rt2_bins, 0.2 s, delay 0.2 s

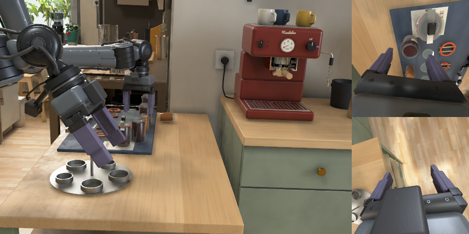R 451 -290 1049, 56 -6 -82, -9 -100 1, 94. L 450 406 933, 0 0 -100, -96 28 0, 80. Base. Camera 550 -958 1302, 2 96 -28, 100 -1 4

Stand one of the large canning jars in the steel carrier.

0 128 128 128 128 128 128 0 129 128 128 128 128 129 38 128 128 128
